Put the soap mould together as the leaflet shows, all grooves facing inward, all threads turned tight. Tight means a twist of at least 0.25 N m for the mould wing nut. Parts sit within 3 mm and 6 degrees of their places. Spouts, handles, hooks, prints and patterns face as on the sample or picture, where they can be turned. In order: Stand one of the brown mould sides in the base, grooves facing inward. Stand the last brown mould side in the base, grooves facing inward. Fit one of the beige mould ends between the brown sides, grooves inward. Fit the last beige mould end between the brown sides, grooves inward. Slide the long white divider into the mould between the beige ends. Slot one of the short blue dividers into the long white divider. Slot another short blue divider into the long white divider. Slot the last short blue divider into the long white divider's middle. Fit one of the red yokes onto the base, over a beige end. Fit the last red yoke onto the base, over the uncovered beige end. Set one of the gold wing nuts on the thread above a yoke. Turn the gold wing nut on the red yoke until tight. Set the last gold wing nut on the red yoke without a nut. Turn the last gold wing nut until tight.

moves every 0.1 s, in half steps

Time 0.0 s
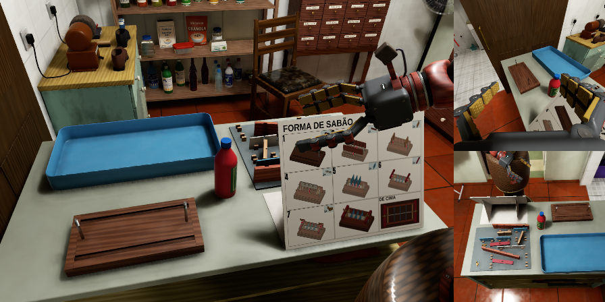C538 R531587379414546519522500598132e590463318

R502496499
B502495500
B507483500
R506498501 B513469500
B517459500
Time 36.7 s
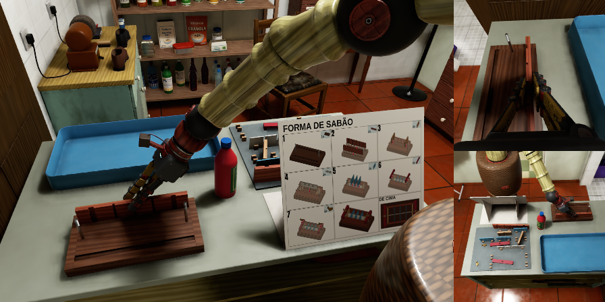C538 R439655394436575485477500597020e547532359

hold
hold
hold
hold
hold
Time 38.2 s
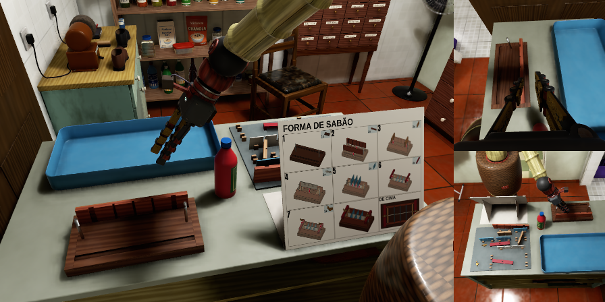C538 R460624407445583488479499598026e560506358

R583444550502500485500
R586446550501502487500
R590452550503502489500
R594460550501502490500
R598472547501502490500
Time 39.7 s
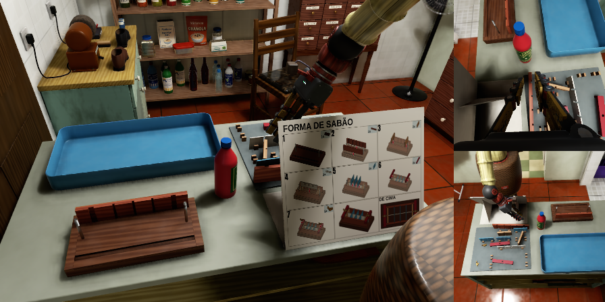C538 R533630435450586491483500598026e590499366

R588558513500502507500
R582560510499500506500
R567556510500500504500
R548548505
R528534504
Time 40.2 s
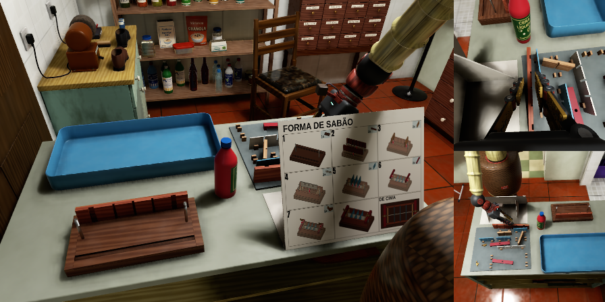C538 R551645438445583491483500599026e598509375

R513516501
R503504498
hold
hold
hold
R499498498
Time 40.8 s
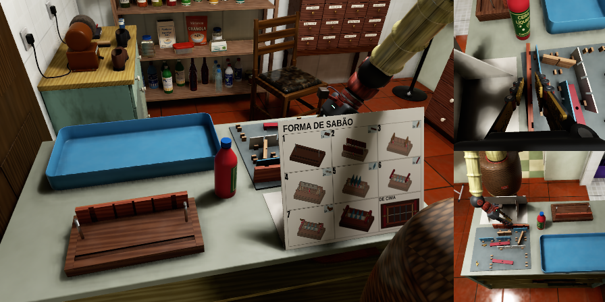C538 R551647439446584491483500599026e598511376

R496498498
hold
hold
hold
R502516499
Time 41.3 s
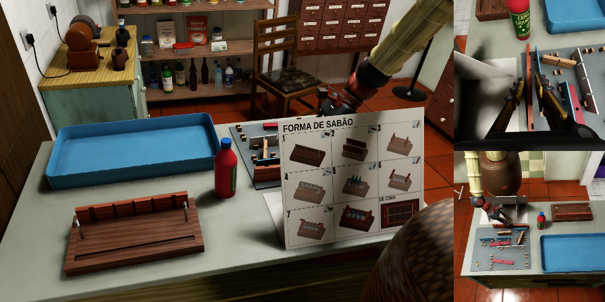C538 R551647439446584491483500599026e598511376

R502534499
R502546499
R503546501500502500500
R503540498
R501528497
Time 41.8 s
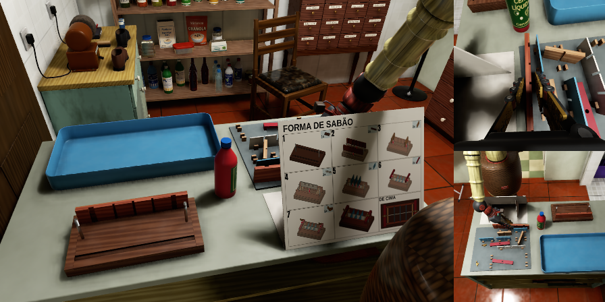C538 R551658439446584491484500599026e597518381

R499512498
hold
hold
R502496499500500500474
hold
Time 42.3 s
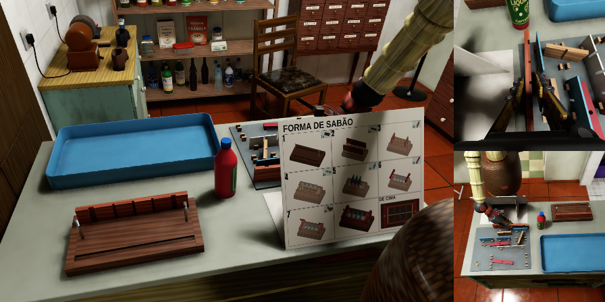C538 R551660439446584491484500599026e597520381

hold
hold
hold
hold
hold
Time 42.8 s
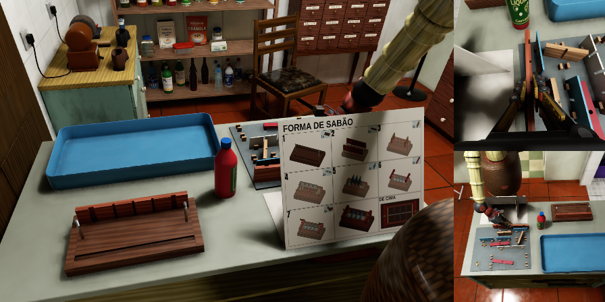C538 R551660439446584491484500599013e597520381

hold
hold
hold
hold
hold
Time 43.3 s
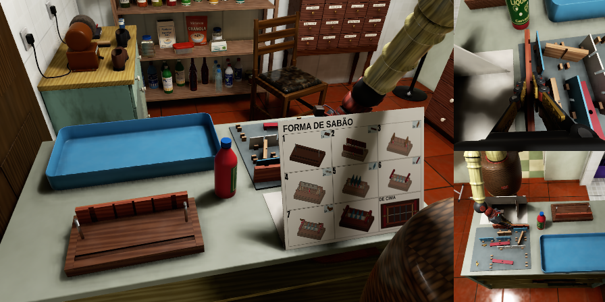C538 R551660439446584491484500599012e597520381

hold
hold
R499484498
R499468498
R502448499
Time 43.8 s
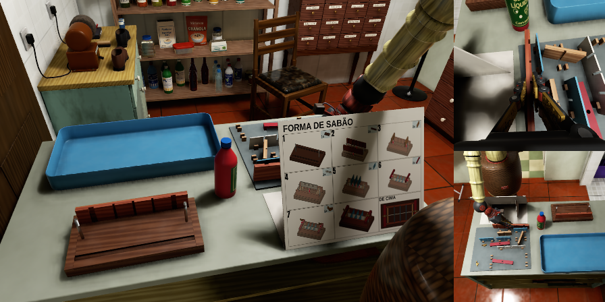C538 R551658439446584491484500599012e597518380

R502438496
R501438497e503470482
R499450498e499480484
R499472498
hold
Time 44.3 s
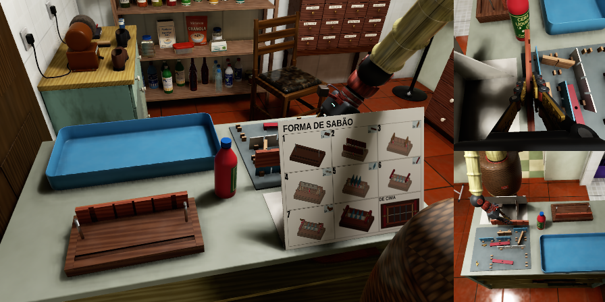C538 R551645439446584491484500599012e598510375

hold
R502496499
hold
hold
hold
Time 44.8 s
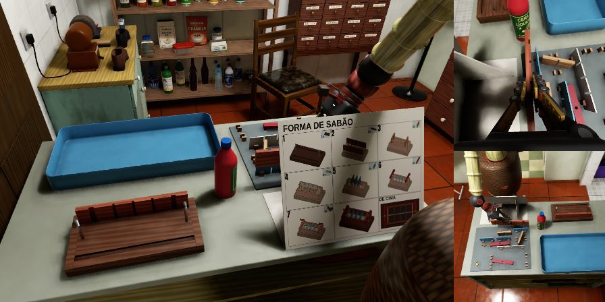C538 R551645439446584491484500599012e598510375

hold
R502496499
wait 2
R501496497
R501486497
R501466497
R502436499
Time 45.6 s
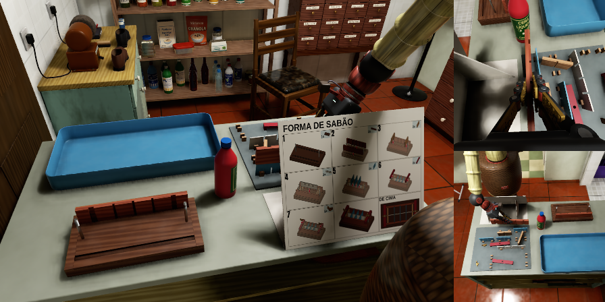C538 R551641439446584491484500599012e598508374

R501410497
R501392497
R498388497
R482394494
R453408489e487464468
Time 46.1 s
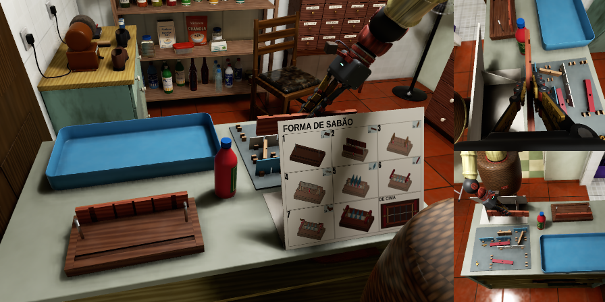C538 R549615437446584491484500599012e599493363

R426424483e477476470
R407440480500498500500
R401454477501496502500
R398462476
R398466476
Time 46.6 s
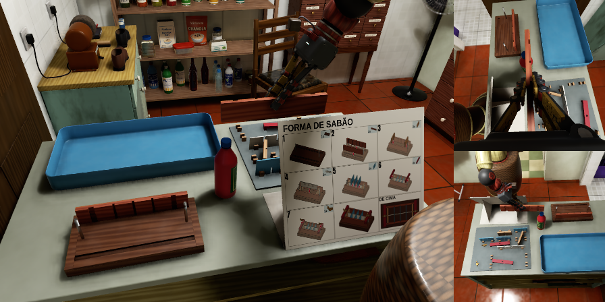C538 R524602432446584490482500598012e592487356

R398470476
R399476474499498503500
R398482469
R401488463
R404494456501498502500
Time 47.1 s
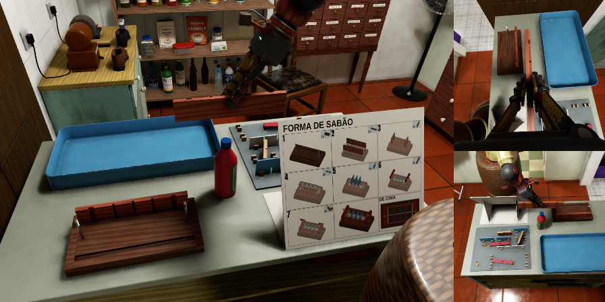C538 R496598423446584489481500598012e582486355

R408502447
R412510442
R418520436
R426528431499498503500
R433534426
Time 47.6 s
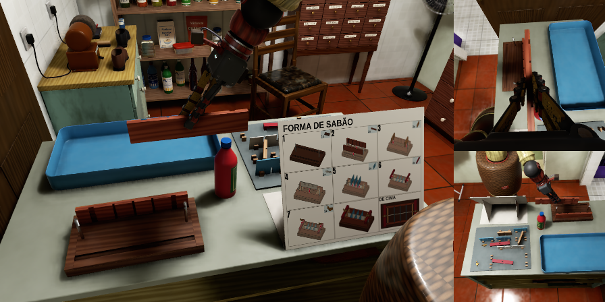C538 R474603406446584488479500598012e573487352

R440540422
R443546420501498502500
R446548421
R447548422
R449550421499498503500
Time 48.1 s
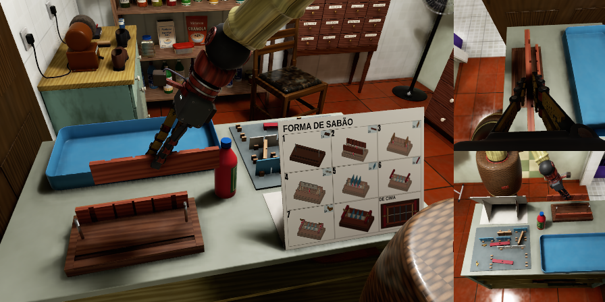C538 R458616386446584488478500598012e563492347

R450556423
R452560426
R459570434
R466582446
R477588463
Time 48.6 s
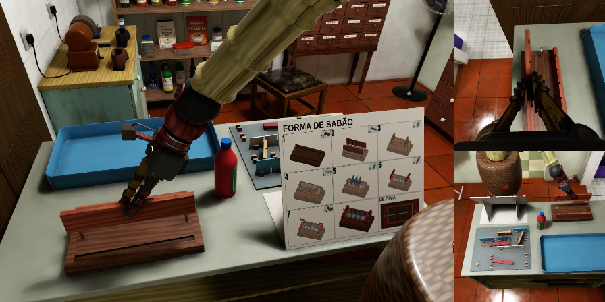C538 R446635368446583487477500597012e552502344

R491592482
R501580497
R506560501
R506534501
hold
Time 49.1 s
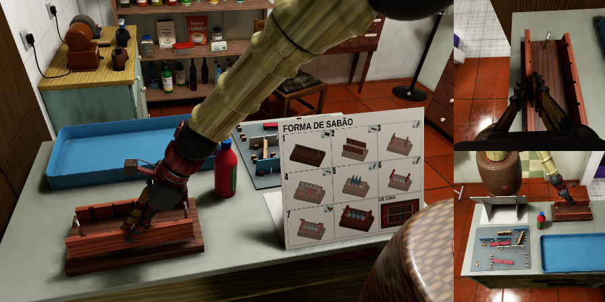C538 R445652367446583487478500597012e547516345

hold
R504496500500498500500
hold
R503496501500500500500
R503500501
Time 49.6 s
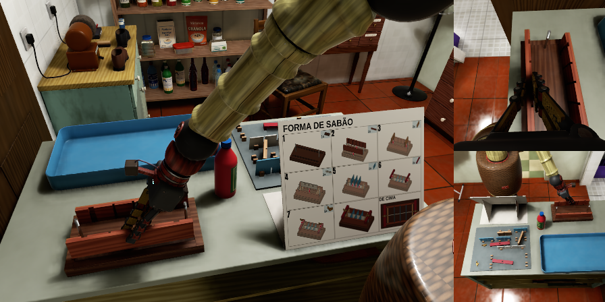C538 R445652367446583487477500597012e547517346

R504506500
R504510500
R503510501
R503508501
R504508500
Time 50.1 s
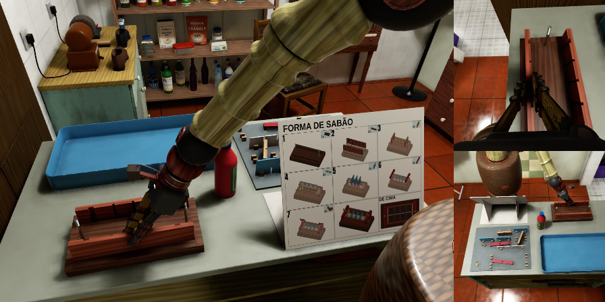C538 R445655368446583487477500597012e546519346

R503506498
R501502497
hold
hold
R503500498500500500511
hold
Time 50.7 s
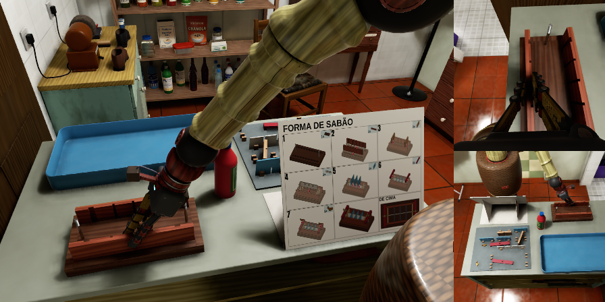C538 R445656368446583488477500597012e545520346

hold
hold
hold
hold
hold
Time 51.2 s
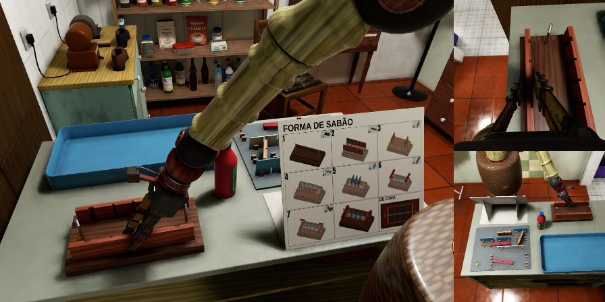C538 R445657367446583487477500597023e545520346

hold
hold
R503496501
hold
R503496501
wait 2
R503478501
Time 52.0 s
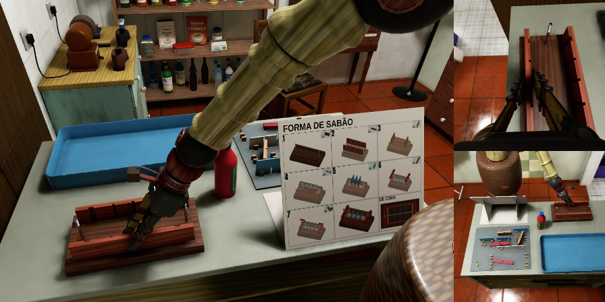C538 R445657368446583487477500597023e545520346

R504458500
R507438503
R514428508
R530420526501500497500e529452501
R546418544501500494500
